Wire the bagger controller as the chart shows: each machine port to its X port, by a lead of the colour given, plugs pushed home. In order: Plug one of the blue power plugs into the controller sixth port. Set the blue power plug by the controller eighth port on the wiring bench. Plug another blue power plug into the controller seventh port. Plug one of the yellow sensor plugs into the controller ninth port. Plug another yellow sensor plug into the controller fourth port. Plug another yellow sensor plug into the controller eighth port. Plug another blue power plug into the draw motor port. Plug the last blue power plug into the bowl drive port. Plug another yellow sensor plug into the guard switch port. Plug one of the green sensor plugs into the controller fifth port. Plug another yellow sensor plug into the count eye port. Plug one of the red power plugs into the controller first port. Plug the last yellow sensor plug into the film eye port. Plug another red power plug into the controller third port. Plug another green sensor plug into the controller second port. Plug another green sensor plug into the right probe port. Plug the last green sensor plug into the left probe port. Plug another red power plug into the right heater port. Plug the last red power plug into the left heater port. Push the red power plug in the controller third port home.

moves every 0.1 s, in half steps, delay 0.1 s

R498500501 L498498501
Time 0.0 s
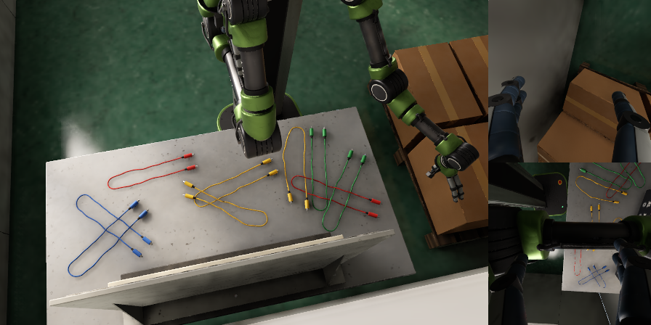C568 R490705410500600500537500407126t500426646i512574647m488574647e506726358 L692852367532588464471545585126t500575645i512426647m488426647e625790440

R498498501 L498496501
R498490504e500496500 L498490501e502488496
R498480504e500484500 L499480503e502478496
R498468504e500474500 L499468503e501466497
R498460504e501464502 L499456503e501456497
R499450503e501454502 L498446501e501450497
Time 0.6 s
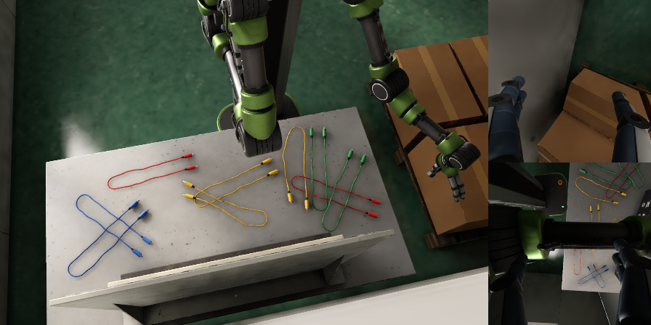C568 R490702410500600500537500407126t500425646i512574647m488574647e506723358 L692849367532588464471545585126t500575645i512426647m488426647e625787440

R498440501e502446499 L498438501e501446497
R498438501e500444500 L498438501e501446497
R498442501e500448500 L498442501e501446497
R498446504e500452500 L498446501e501446497
R498446504e501452502 L498446501e501446497
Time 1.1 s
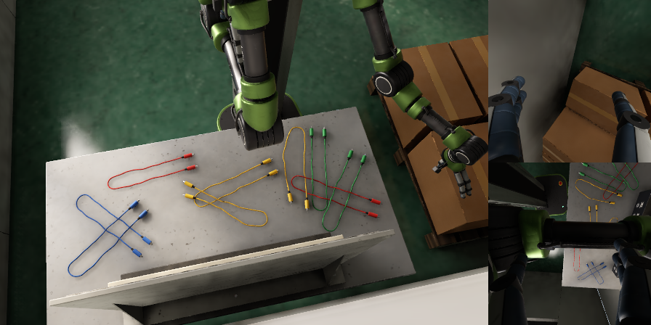C568 R490691410500600500537500407126t500425646i512574647m488574647e506711358 L692838367532588464471545585126t500575645i512426647m488426647e625777440

R498448504e500454500 L499446503e501446497
R499450503e501456502 L499448503e501446497
R499452503e501458502 L498450504e501446497
R499448503e501454502 L498448501e502444496
R497448502e500454500 L498446501e502444496
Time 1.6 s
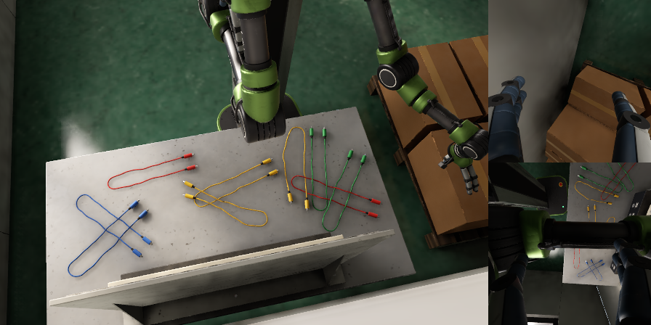C568 R490680410500600500537500407126t500426646i512574647m488574647e506701358 L692827367532588464471545585126t500575645i512426647m488426647e625767440

R497448502e500454500 L498446501e502444496
R497450502e500454500 L498448501e502444496
R498450504e500454500 L498448501e502444496
R498446504e501452502 L499444503e502444496
R498446504e501452502 L499444503e501444497
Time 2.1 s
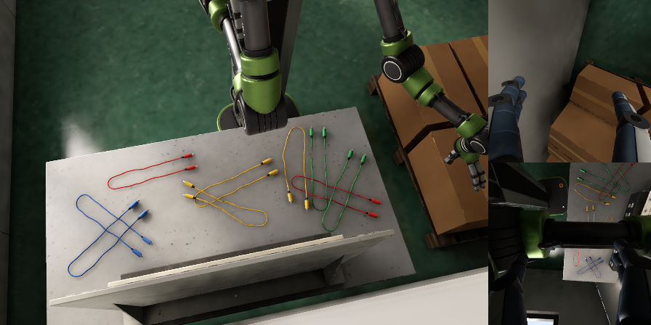C568 R490669410499600500537500407126t500426646i512574647m488574647e506690358 L692816367532588464471545585126t500575645i512426647m488426647e625756440

R498448504e501454502 L498446504e501444497
R498448504e501452502 L497446502e502442496
R498446501e500452500 L498444501e502442496
R498448501e500454500 L498446501e502442496
R498446501e500450500 L498444501e502444496
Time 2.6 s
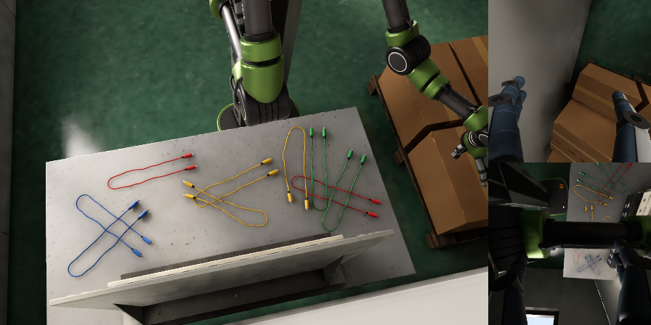C568 R490658410499600500537500407126t500426646i512574647m488574647e506679358 L692805367532588464471545585126t500575645i512426647m488426647e625745440

R497448502e500454500 L498448501e502444496
R498446504e501452502 L498446501e502444496
R498448504e501452502 L499446503e502444496
R498448504e503454501 L498446504e502444496
R498448504e501454502 L498446504e502444496
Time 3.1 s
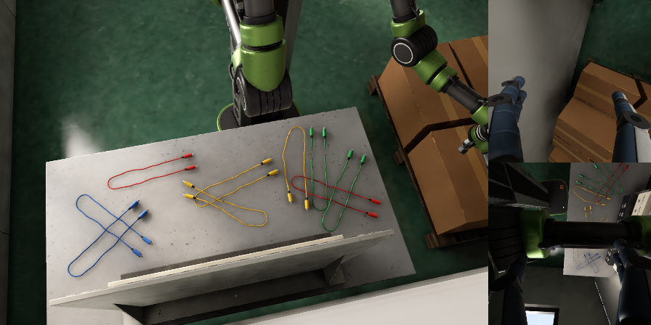C568 R490647410500600500537500407126t500425646i512574647m488574647e506668358 L692795367532588464471545585126t500575645i512426647m488426647e625734440

R498448504e501454502 L497446502e502442496
R497452502e501458502 L498450501e502440496
R497458502e501464502 L498458501e504440495
R498470501 L498468501e504454495
R497500502e501506502 L498498501e502492496
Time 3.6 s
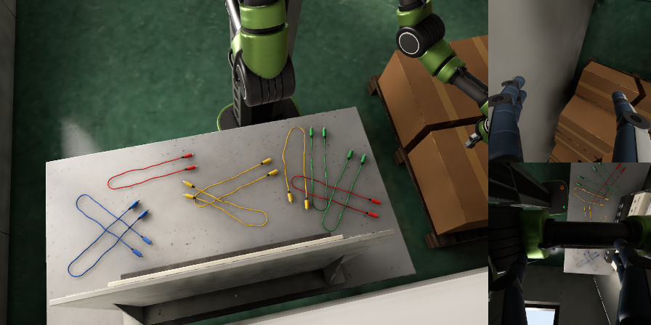C568 R490637410499600500537500407126t500426646i512574647m488574647e506658358 L692784367532588464471545585126t500575645i512426647m488426647e625723440

Le502512496
hold
hold
hold
hold
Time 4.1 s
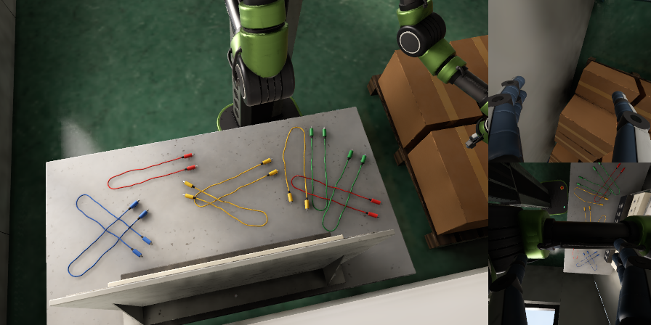C568 R490637410499600500537500407126t500425646i512574647m488574647e506658358 L692785367532588464471545585126t500575645i512426647m488426647e625723440

hold
hold
R499498503
hold
hold
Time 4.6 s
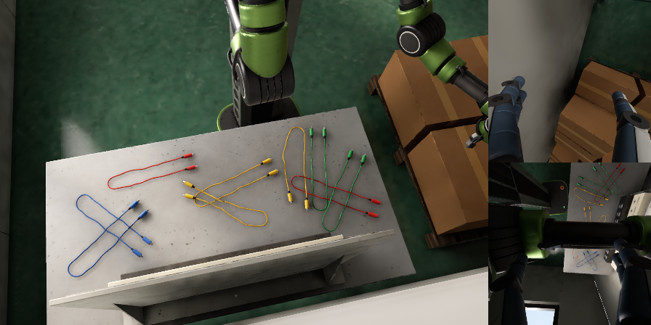C568 R490637410499600500537500407126t500425646i512574647m488574647e506658358 L692784367532588464471545585126t500575645i512426647m488426647e625723440

hold
hold
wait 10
L496498505500502500500
L480496514502508496500
L460494527504516492500
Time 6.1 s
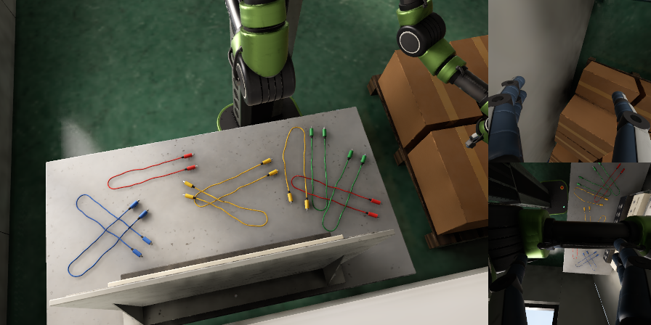C568 R490637410499600500538500407126t500425646i512574647m488574647e506658358 L692784367531588464472545585126t500575645i512426647m488426647e625723440

L438490545505526487500
L421488559508532483500
L409484572508536480500
L400482581509538477500
L398482582510540476500
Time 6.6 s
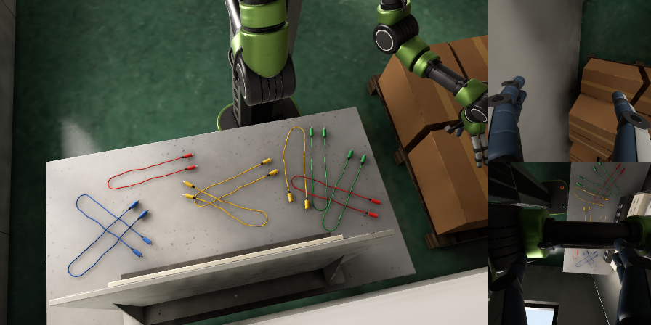C568 R490637410499600500538500407126t500425646i512574647m488574647e506658358 L678782378533586462494543590126t500575645i512426647m488426647e612735451

L397484580510542476500
L398486577510542476500
L398488575510544476500
L398486575510544476500
L399486576510542476500
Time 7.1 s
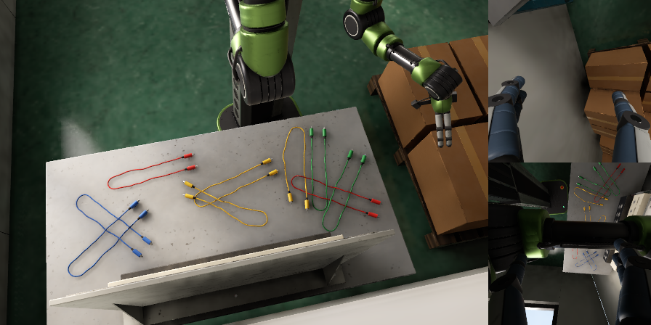C568 R490637410499600500538500407126t500425645i512574647m488574647e506658358 L657779393535583457528534590126t500575645i512426647m488426647e593746474

L399484579509542474500
L400484581509542474500
R499500503500500500500 L499498503500500500500
L534504475
hold
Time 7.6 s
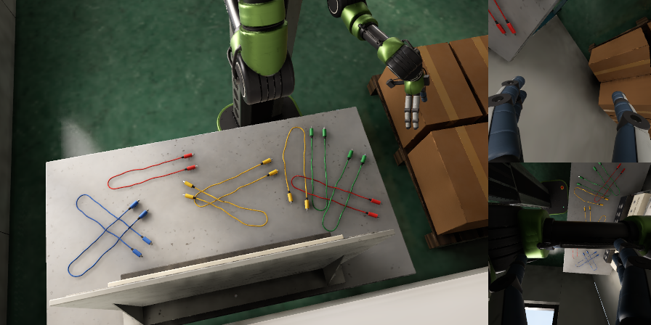C568 R489637411500600500538500407126t500425645i512574647m488574647e506658358 L643777404536581453549526583126t500575645i512426647m488426647e582747496

R504500495
hold
hold
R495498511
R500498507502500499500
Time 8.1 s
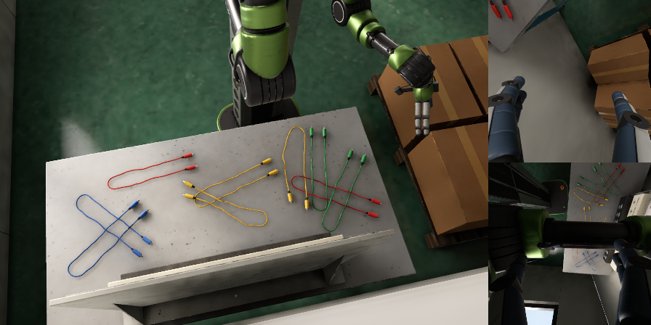C568 R490637410499600500538500407126t500425645i512574647m488574647e506658358 L647778401536582455544528585126t500575645i512426647m488426647e585747489

R499500503500500500500
hold
hold
hold
hold
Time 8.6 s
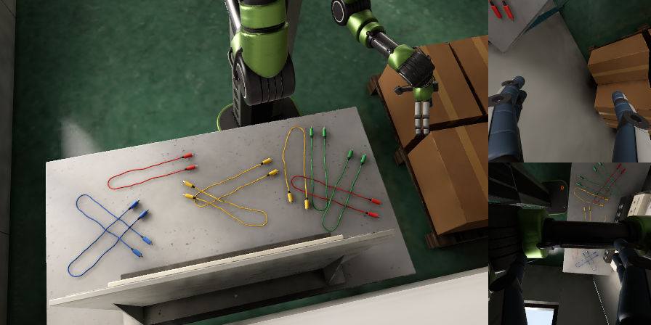C568 R490637410499600500538500408126t500425645i512574647m488574647e506658358 L647778401536582455544528585126t500575645i512426647m488426647e585747489

R498498504t500501500i500499500m500499500 L495498506t500499500i500501500m500501500
R498492501509500503500t500509500i500491500m500491500 L484496516501506497500t500491500i500509500m500509500
R501486497519500506500t500512500i500488500m500488500 L469496529503514493500t500488500i500512500m500512500
R502480492530500508500t500511500i500489500m500489500 L449492542504522488500t500489500i500511500m500511500
R503476486537500511500t500511499i500490499m500490499 L434490555506530484500t500489500i500511500m500511500
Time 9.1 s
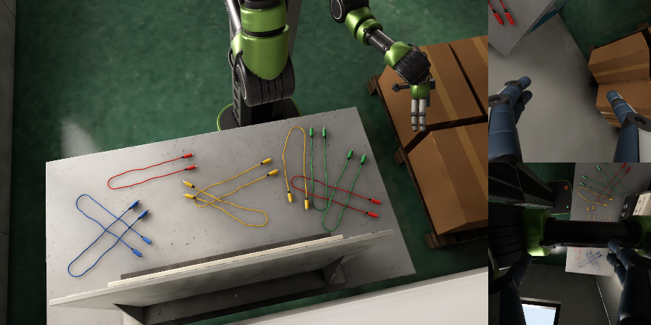C568 R490636410497600506538507408111t500435646i512563647m488563647e507660358 L643778404536581454548526583112t500565646i512436647m488436647e584747491

R503474483542500512500t500511500i500489500m500489500 L422488563506536481500t500489500i500511500m500511500
R504472478545500513500t500511500i500489500m500489500 L414488569508538480500t500489500i500511500m500511500
R506472474548500513500t500512499i500488499m500488499 L411486571508540480500t500489500i500511500m500511500
R507474468549502515500t500512495i500489495m500489495 L411486571508540480500t500489497i500511496m500511496
R510476464548500513500t500510493i500491494m500491494 L411486571508542480500t500489492i500511492m500511492
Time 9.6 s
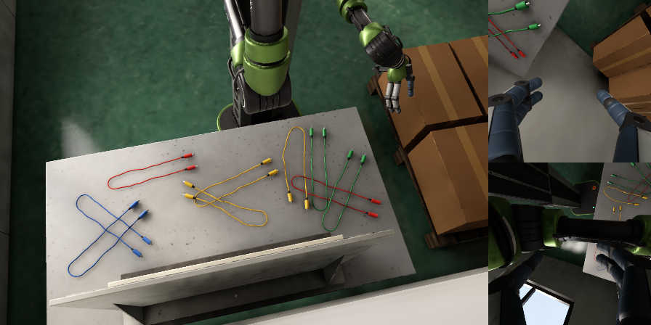C568 R491630406489592537536538415077t500452645i512546646m488546646e506669359 L627775416534579449571514569079t500549646i512453647m488453647e580744514

R511478463545500513500t500512499i500491499m500491499 L413488567508540483500t500494500i500505500m500505500
R510482464538500510500t500502497i500497496m500497496 L423488560506538484500t500483497i500512498m500512498
R508486470531500510500t500509498i500493499m500493499 L436490551505532487500t500497499i500502499m500502499
R506492481521500505500t500519493i500486496m500486496 L459494535t500486495i500511496m500511496
Rt500502499i500499499m500499499 Lt500479490i500517494m500517494
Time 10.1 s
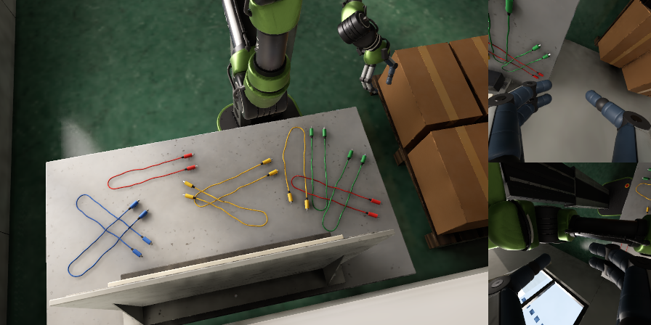C568 R493626399482576562531564430051t500466639i512534641m488534641e505679361 L610773429530578445587501548050t500533641i512466642m488466642e592735535

R500498500503500501500t500505498i500496498m500496498 L493498507500504500500t500507497i500495497m500495497
Rt500487501i500509499m500509499 Lt500506499i500497499m500497499
Lt500511494i500493492m500493492
Lt500509501i500493500m500493500
Rt500496500 L499500503
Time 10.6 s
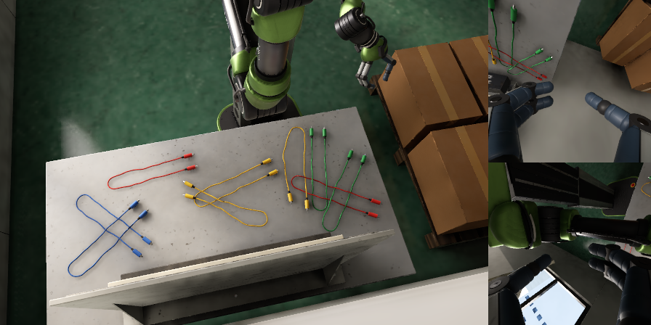C568 R493626398481574564531566432056t500463638i512536639m488536639e505681362 L609772430529578444589500546045t500531633i512469634m488469634e596733538

hold
R499498506 L501500504
hold
hold
hold
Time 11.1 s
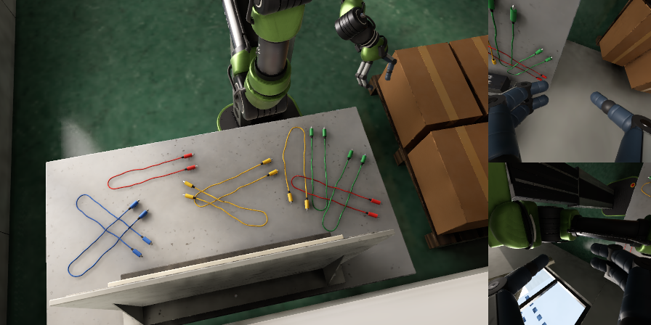C568 R493626398481575564531566432059t500461638i512538638m488538638e505681362 L609773430529578444589500546060t500539638i512462638m488462638e596733538

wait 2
R498500504501500502500
R497500507504500502500
R498500508508500502500
R498502511513498501500
R499502513517498500500
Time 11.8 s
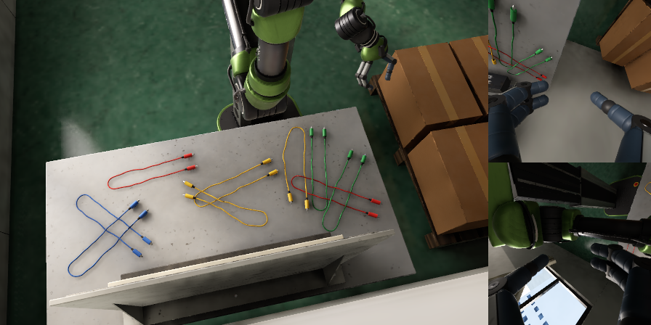C568 R493626399481573566530568434059t500461638i512538638m488538638e505682362 L609772430529578444589500546060t500539638i512462638m488462638e596733538

R499502516523498501500
R498502518528498502500
R498502521532496505500
R498502521538496506500
R499500523542496505500
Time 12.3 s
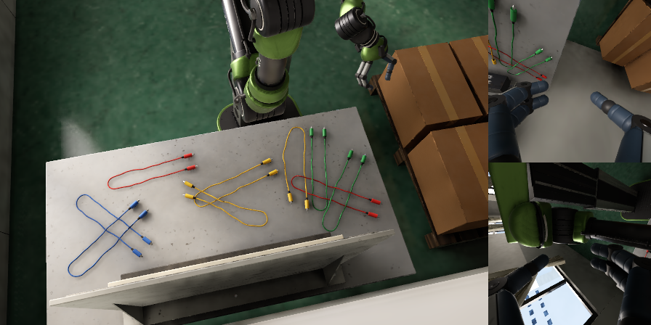C568 R492626402478559578530580448060t500461638i512538638m488538638e505690365 L609772430529578444589500546060t500539638i512462638m488462638e596733538

R500498522548498506500
R501494519551498507500
R502492518554500509500
R505490514559500508500
R507488510563500510500
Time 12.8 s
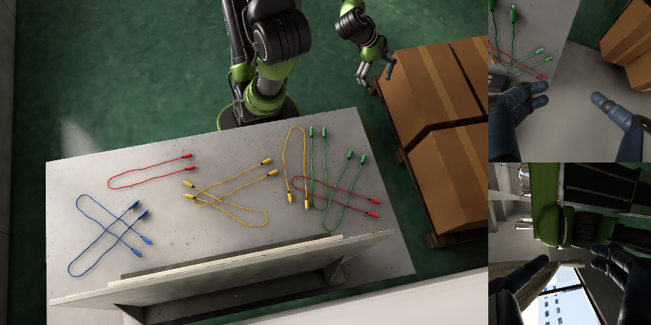C568 R493624406475528593527594479060t500461638i512538638m488538638e504706374 L609772430529578444589500546060t500539638i512462638m488462638e596733538

R508488504567500512500
R512486499569502516500
R516488491572504516500
R520490484573504518500
R525494476575506521500
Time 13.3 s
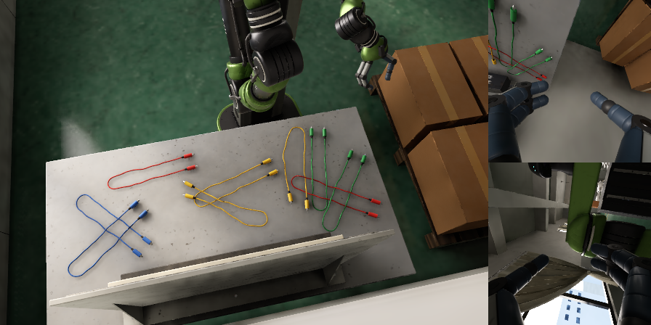C568 R495621406476479595518595526060t500461638i512538638m488538638e501725391 L609772430529578444589500546060t500539638i512462638m488462638e596733538

R528498471577506525500
R534504465577508527500
R542514452579506533500
R559532423585502543500
R574560389596496551500
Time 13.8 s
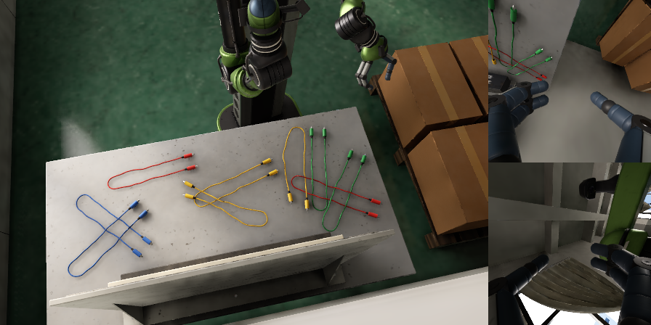C568 R503620397489428569504569572060t500461638i512538638m488538638e494741416 L609772430529578444589500546060t500539638i512462638m488462638e596733538

R580594362605492554500
R577632350611492552500
R564670352615494547500
R545704365618498541500
R524732387619504535500
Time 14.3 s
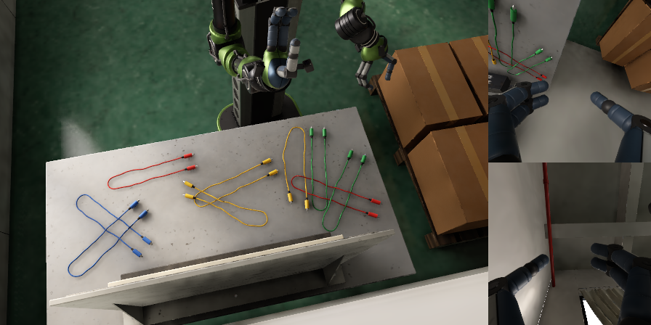C568 R519643367519402500486497599060t500461638i512538638m488538638e483747447 L609772430529578444589500546060t500539638i512462638m488462638e596733538

R503756416617510533500
R494770446614518538500
R510764479601520555500
R537744508582514577500 L498500501
R556722532566506593500
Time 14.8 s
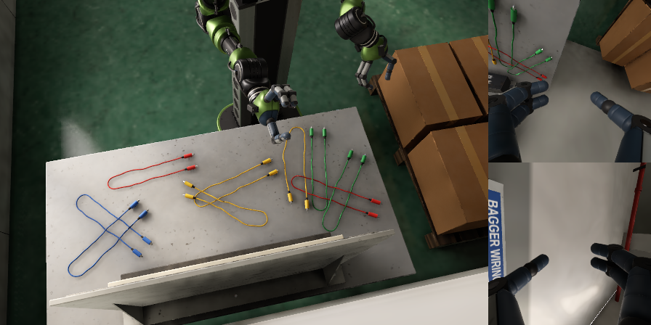C568 R522697351540441430507426567060t500461638i512538638m488538638e471743476 L609772431529578444589500546060t500539638i512462638m488462638e596733538

R552704547557498601500
R532690561550494601500
R507674570545492598500
R484656576540492594500
R468638578536494587500
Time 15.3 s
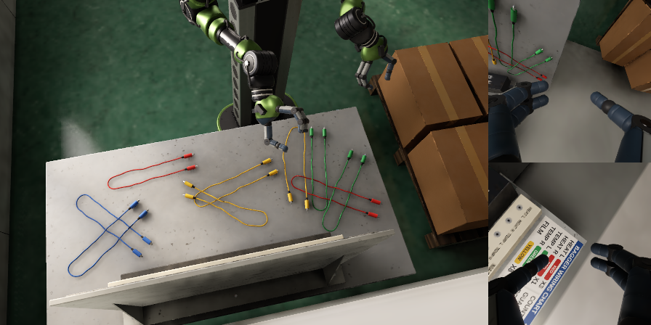C568 R530739361560508420560430538060t500461638i512538638m488538638e460739481 L609773430529578444589500546060t500539638i512462638m488462638e596733538

R453618576534494581500
R445600572530496576500
R439582566528496568500
R438566562523498562500
R438552557521498556500
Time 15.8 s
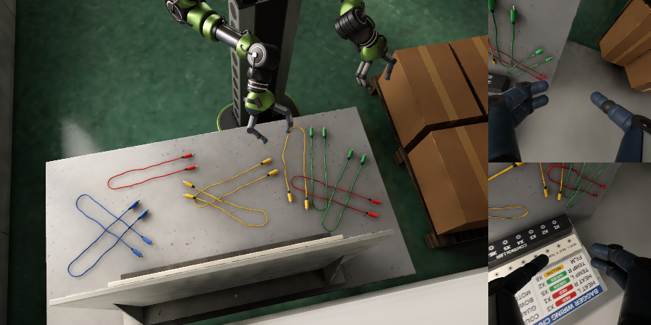C568 R520763377544555429589466529060t500461638i512538638m488538638e450736480 L609772431529578444589500546060t500539638i512462638m488462638e596733538

R440538551518500548500
R446528542517500542500
R454522536512500535500
R462516529509500528500
R470510523507502522500
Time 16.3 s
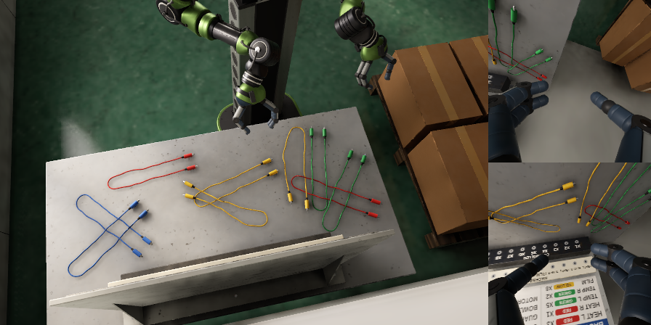C568 R508771387524574437596493527060t500461638i512538638m488538638e443734478 L609772431529578444589500546060t500539638i512462638m488462638e596733538

R479506515506502515500
R488504508
R495502503
hold
hold
hold
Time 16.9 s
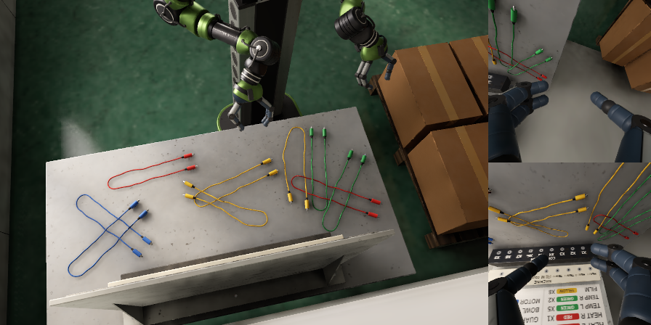C568 R504772389517578439596500526060t500461638i512538638m488538638e441733477 L609772431529578444589500546060t500539638i512462638m488462638e596733538

hold
R501500497
hold
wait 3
B502496499
B505489498
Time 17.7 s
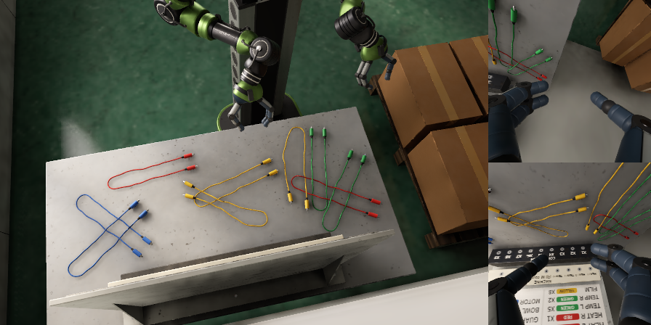C568 R504772389517578439596500526060t500461638i512538638m488538638e442734477 L609772431529578444589500546060t500539638i512462638m488462638e596733538

B509481496
B512473493
B516465491
B519457490
R497502495 B522451489
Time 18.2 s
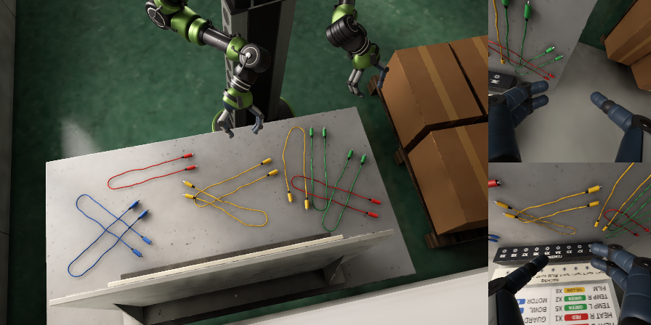C568 R494772381515578439597500524060t500461638i512538638m488538638e433733470 L599772421527577443590501544060t500539638i512462638m488462638e588733527

B524446487
B526442486
B527439485
B527437485
B528436485
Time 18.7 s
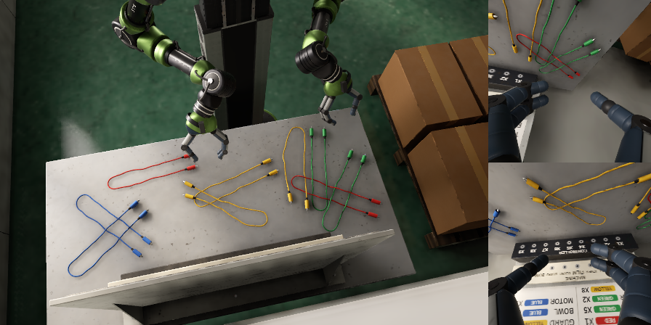C568 R466772360512578438598500520060t500461638i512538638m488538638e409734452 L573773394525578442592500540060t500539638i512462638m488462638e567733502

B528436485
B528437485
B527439485
B525443486
B523448487
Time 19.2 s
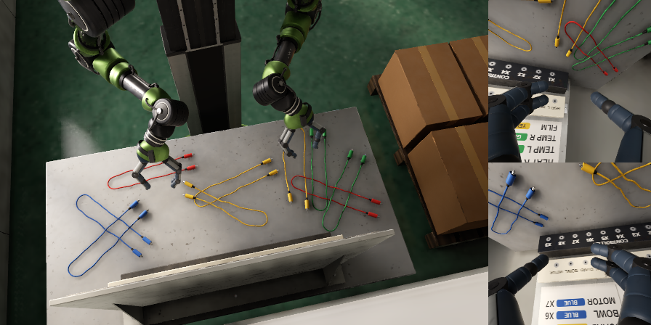C568 R431773337509578438599500514060t500461638i512538638m488538638e381734432 L540772365522578441594500534060t500539638i512462638m488462638e541733473

B521454489
B518460491
B515467492
B512475494
B508483496
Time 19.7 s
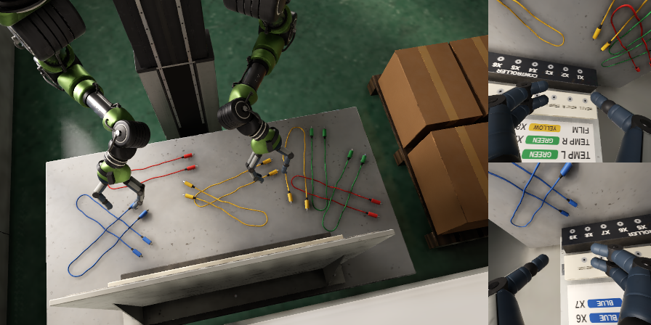C568 R407773322507578438599500510060t500461638i512538638m488538638e360734420 L517772346519578440595500531060t500539638i512462638m488462638e522733455

B504491498
hold
hold
hold
hold
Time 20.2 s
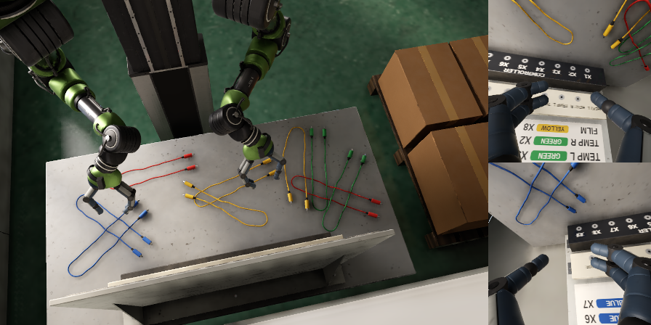C568 R402773320506578437600500509060t500461638i512538638m488538638e356734417 L512773343519578440595500530060t500539638i512462638m488462638e518733451

hold
R498504497t500501499i500499499m500499499 L498500497500502500500t500499499i500501499m500501499
R503518493503494501500t500509492i500491492m500491492 L507502493503508501500t500491492i500509492m500509492
R510536486508486502500t500512492i500488492m500488492 L519504489506518501500t500488492i500512492m500512492
R515550483514474503500t500510494i500490494m500490494 L527506486508528502500t500490494i500510495m500510495
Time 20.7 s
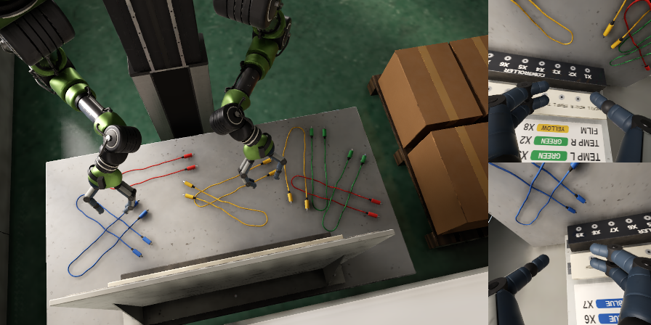C568 R402773319506578438600500510053t500464635i512535636m488535636e356734417 L512773342518578440596500529054t500536635i512466636m488466636e517733451

R515556480517466503500t500508497i500492498m500492498 L530504484508534502500t500492498i500508499m500508499
R514558478521460505500t500506500 L529504482508536502500i500505500m500505500
R513558477522458507500t500505500i500495500m500495500 L526504482508534502500i500502500m500502500
R515558475522456507500t500506498i500496499m500496499 L525504483507534500500t500493497i500505498m500505498
R515558475520456508500t500501500i500498500m500498500 L525504483507532500500t500498500i500503500m500503500
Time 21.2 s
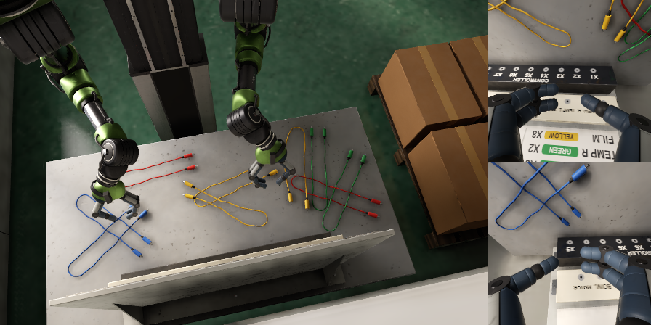C568 R406785316517585451595500533027t500477630i512522630m488522630e365736420 L518774339503582443600501507029t500523630i512477631m488477631e500732456

R516560477520456511500 L528504484506530498500t500494497i500505498m500505498
R516558477518458512500t500499501 L528504484506526498500t500501501i500500501m500500501
R517560476519458514500 L521502488503518498500
R516560477519458514500
R516560477517456515500 Li500499500m500499500
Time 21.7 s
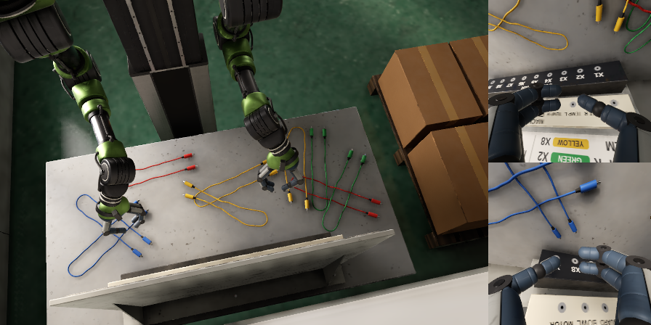C568 R409798311522593470580500560024t500479629i512520630m488520630e375740417 L522775336493585447599500486022t500520629i512481630m488481630e486734450

R515560480516458516500
R511560485512466514500
R509558492507478510500
R505540494503488505500
R503522498
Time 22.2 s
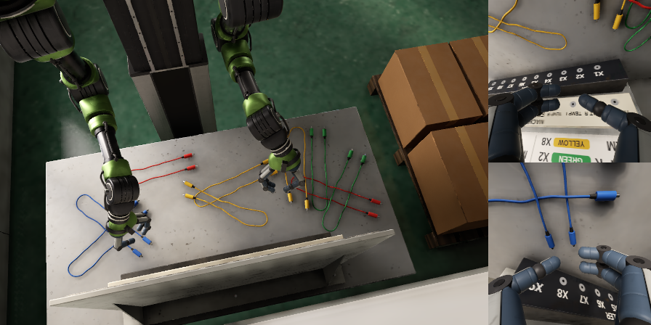C568 R412810308519597486561500579024t500479629i512520630m488520630e380743408 L523775336492585447599500485024t500521629i512480631m488480631e485735450

R500506500
hold
hold
hold
R501506504505500507500
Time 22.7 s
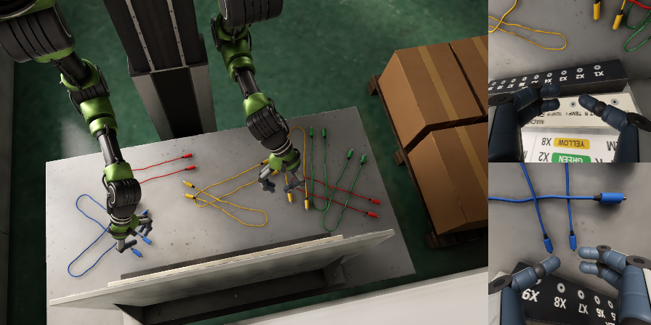C568 R412813307518597487559500581024t500479629i512520630m488520630e380744407 L523775336492585447599500485024t500521629i512480631m488480631e485735450

R498512508510498515500
R498520511516498523500
R496526512519498528500
R500530510519498528500
R500532510516498523500
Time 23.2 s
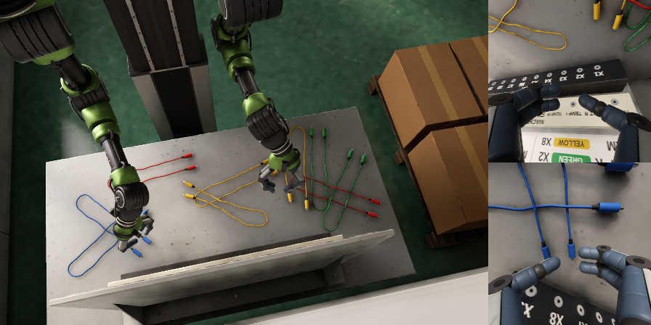C568 R411817309506600496558500581024t500479629i512520630m488520630e381745403 L523775336492585447599500485024t500521629i512480631m488480631e485735450

R500532507510500515500
R499528506
R498524504502500503500
R499518503
R499512503
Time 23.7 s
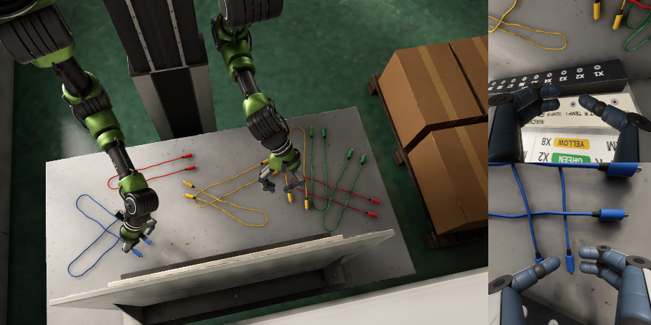C568 R411823311497600502558500581024t500479629i512520630m488520630e383746397 L523775336492585447599500485024t500521629i512480631m488480631e485735450

hold
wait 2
Rt500504500i500496500m500496500
Rt500505500
Rt500505500i500495500m500495500
Rt500505500i500495500m500495500
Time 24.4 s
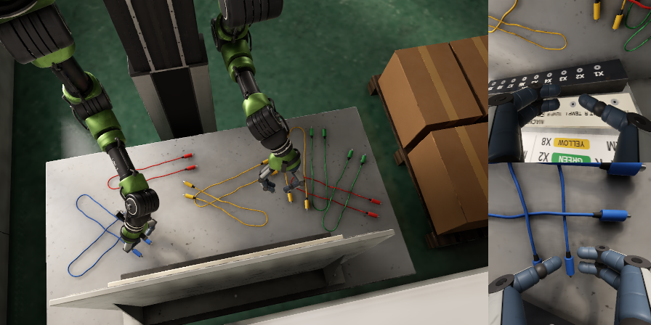C568 R411824311497600502558500581018t500482630i512517630m488517630e383746397 L523775336492585447599500485024t500521629i512480631m488480631e485735450

Rt500505500i500495500m500495500
Rt500505500i500495500m500495500
Rt500505500i500495500m500495500
Rt500505500i500495500m500495500
Rt500505500i500495500m500495500
